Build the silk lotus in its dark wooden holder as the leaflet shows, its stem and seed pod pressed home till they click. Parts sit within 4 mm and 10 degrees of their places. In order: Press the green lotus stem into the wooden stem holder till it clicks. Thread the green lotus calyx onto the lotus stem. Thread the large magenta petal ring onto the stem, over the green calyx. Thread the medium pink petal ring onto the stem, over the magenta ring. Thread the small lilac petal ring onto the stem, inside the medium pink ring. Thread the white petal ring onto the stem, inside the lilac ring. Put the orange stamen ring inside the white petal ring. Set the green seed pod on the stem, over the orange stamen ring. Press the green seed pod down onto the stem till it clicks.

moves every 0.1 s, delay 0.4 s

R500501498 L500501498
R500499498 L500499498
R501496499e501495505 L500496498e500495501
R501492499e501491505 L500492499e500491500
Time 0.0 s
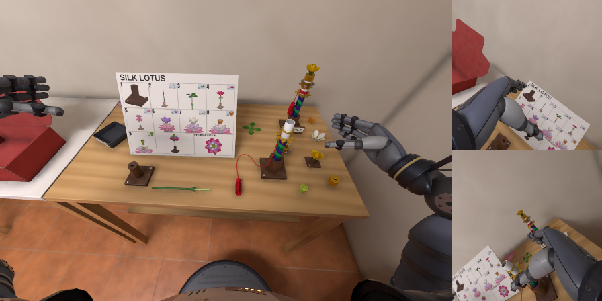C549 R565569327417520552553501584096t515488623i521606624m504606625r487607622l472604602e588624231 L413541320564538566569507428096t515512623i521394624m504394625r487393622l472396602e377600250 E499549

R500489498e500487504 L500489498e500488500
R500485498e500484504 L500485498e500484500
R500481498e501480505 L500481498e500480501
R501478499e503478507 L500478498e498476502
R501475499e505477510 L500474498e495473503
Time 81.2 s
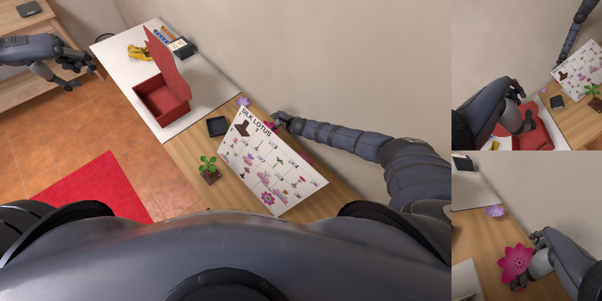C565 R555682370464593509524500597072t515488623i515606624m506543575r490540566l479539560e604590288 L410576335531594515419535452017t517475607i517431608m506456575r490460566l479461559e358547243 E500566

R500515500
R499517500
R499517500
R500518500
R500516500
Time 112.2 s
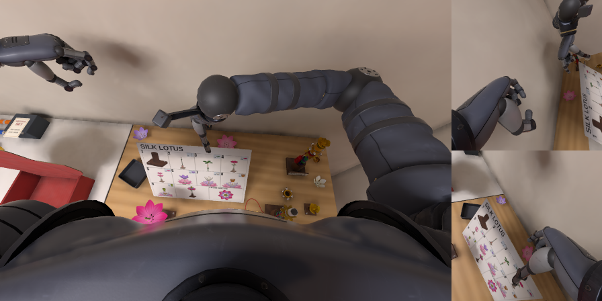C565 R480609314499597476456521587058t515497625i515597625m506543574r490540566l479539559e571570319 L410576335531594515419535452017t517475607i517431608m506456575r490460566l479461559e358547243 E500566

R515543525498509504500t500497499i500506499m500500501r500500501l501500500
R514546522499509504500r500500501
R514547519500510506500i500506499l500500501
R513548516501510508500
R513548515502510509500e506523479
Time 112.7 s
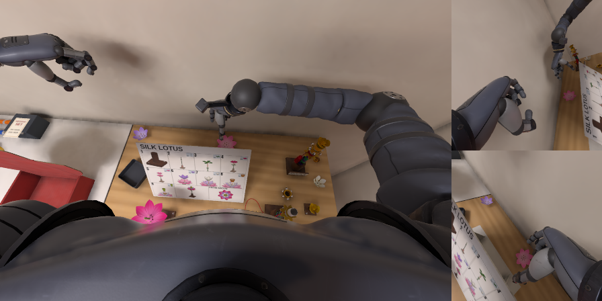C565 R489627332485595474463518591052t515501625i515592626m506543574r490540565l479539559e586578310 L410576335531594515419535452017t517475607i517431608m506456575r490460566l479461559e358547243 E500566

R512549513504511511500e505525476
R511550511507511512500e502529471
R510549509507510512500e498532468
R509545507507509512500e493532468
R506534505505507509500e491526474
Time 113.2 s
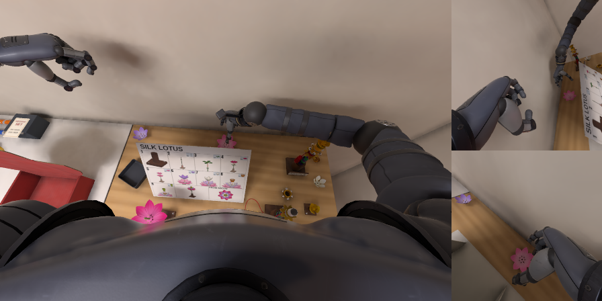C565 R496654343469592478477516596058t515497625i515596625m506543575r490540566l478539560e591591299 L410576335531594515419535452017t517475607i517431608m506456575r490460566l479461559e358547243 E500566

R504520503503504506500e492517482
R501509502502502503500e495509490
Re498504496
hold
hold
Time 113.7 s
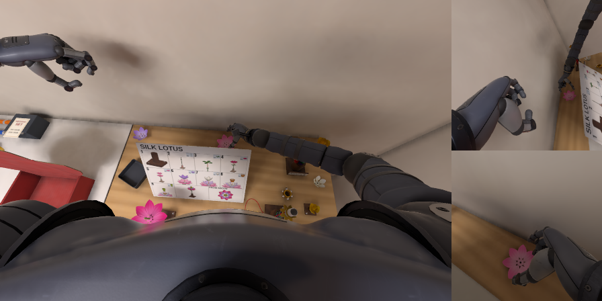C565 R501678348448585494492502600058t515497625i515596625m506543575r490540566l478539560e589606284 L410576335531594515419535452017t517475607i517431608m506456575r490460566l479461559e358547243 E500566

hold
hold
R500502500
R500506500
R500510500
R500514500500501500500
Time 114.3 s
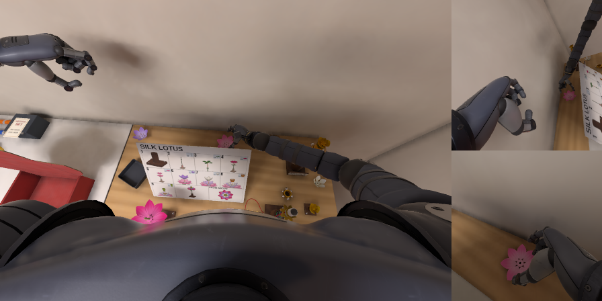C565 R501680349446584496494500600058t515497625i515596625m506543575r490540566l478539560e588608282 L410576335531594515419535452017t517475607i517431608m506456575r490460566l479461559e358547243 E500566

R500517500
R500517500
R500516500
R499515500
R500512500
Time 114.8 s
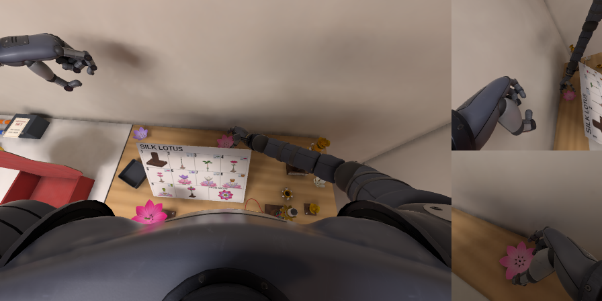C565 R501686349446584497495500600058t515497625i515596625m506543575r490540566l478539560e585610281 L410576335531594515419535452017t517475607i517431608m506456575r490460566l479461559e358547243 E500566

R500507500
hold
hold
R500500500
hold
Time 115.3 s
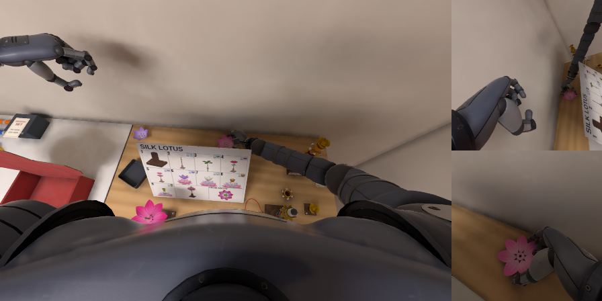C565 R501694349446584497495500600058t515497625i515596625m506543575r490540566l478539560e580613280 L410576335531594515419535452017t517475607i517431608m506456575r490460566l479461559e358547243 E500566

Rt500503500i500496500
Rt500504500i500495500
Ri500495500
Rt499504500i500495500
Rt499504500i500495500
Rt500501500i500498500
Rm500500498r500500498l500500499
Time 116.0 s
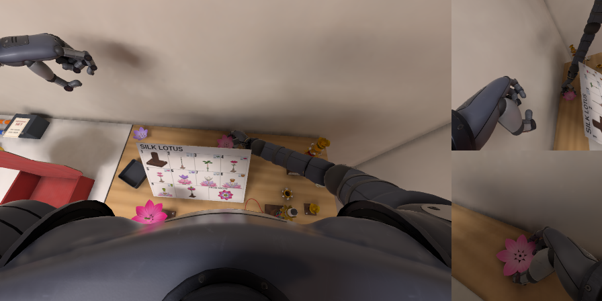C565 R501694349446584497495500600052t516500625i515592625m506543575r490540566l478539560e579613280 L410576335531594515419535452017t517475607i517431608m506456575r490460566l479461559e358547243 E500566

R500498500l501500498
R500496500t500503500i500498500m500500498r500500498
R501492500
R501488500m500500499
R500482500i500498500e511493503
